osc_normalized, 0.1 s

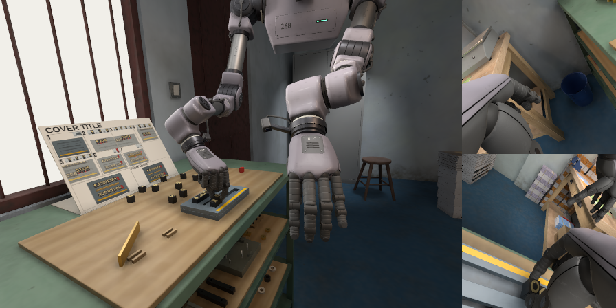R 455 -248 58, 1 2 -100, 47 88 2, 6, tips 15 32 124, 22 61 125, 5 44 63, -12 43 56, -28 40 51. L 622 -38 105, 0 0 -100, -100 0 0, 96, tips 15 12 123, 26 -105 124, 5 -106 125, -16 -106 122, -40 -102 103. Base. Camera 990 -59 292, -95 -25 -21, -24 97 -5

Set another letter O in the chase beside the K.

[0.005, -0.002, -0.015, 0.000, 0.000, 0.000, 1.00, 0.000, 0.000, 0.000, 0.000, 0.000, 0.000, 0.000, 0.000, 0.000, 0.000, 0.000, 0.000, 0.000, 0.000, 0.000, 0.000, 0.000, 0.000, 0.000, 0.000, 0.000, -1.00, 0.000, 0.000, 0.000, 0.000, 0.000, 0.000, 0.000, 0.000, 0.000, 0.000, 0.000, 0.000, 0.000, 0.000, 0.000, 0.000, 0.000, 0.000]
